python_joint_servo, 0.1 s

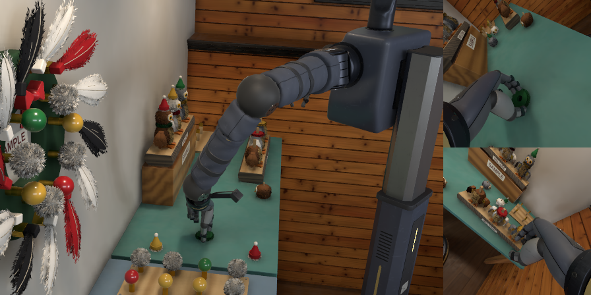R joints 64 74 -76 126 72 -49 10, 440 -219 208, 0 0 -100, 71 71 0, 14, tips 14 26 125, 15 68 125, 6 43 74, -10 41 66, -21 39 59. L joints 78 98 -138 95 165 -29 -124, 244 482 5, 0 0 -100, -62 79 0, 35, tips 15 -20 124, 24 -69 125, 7 -70 125, -10 -40 62, -21 -39 56. Torso joints 786. Base. Camera -634 1416 775, 62 -69 -37, -73 -68 5
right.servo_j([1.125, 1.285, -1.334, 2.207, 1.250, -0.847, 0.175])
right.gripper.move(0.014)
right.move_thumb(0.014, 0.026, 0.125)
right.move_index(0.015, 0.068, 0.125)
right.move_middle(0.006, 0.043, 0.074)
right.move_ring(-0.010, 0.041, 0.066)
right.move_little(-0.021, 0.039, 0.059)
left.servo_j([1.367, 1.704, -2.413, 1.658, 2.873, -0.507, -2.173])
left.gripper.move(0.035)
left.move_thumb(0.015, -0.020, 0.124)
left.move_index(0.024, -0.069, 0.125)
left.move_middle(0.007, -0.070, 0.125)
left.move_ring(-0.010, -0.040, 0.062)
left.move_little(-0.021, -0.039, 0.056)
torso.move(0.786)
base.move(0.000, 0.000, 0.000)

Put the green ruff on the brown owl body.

right.servo_j([1.126, 1.282, -1.334, 2.206, 1.248, -0.850, 0.177])
right.move_thumb(0.015, 0.027, 0.125)
right.move_middle(0.006, 0.043, 0.073)
left.servo_j([1.369, 1.699, -2.421, 1.653, 2.880, -0.504, -2.181])
left.gripper.move(0.020)
left.move_thumb(0.016, -0.032, 0.122)
left.move_index(0.023, -0.062, 0.124)
left.move_middle(0.006, -0.065, 0.124)
left.move_ring(-0.010, -0.040, 0.060)
left.move_little(-0.020, -0.040, 0.054)
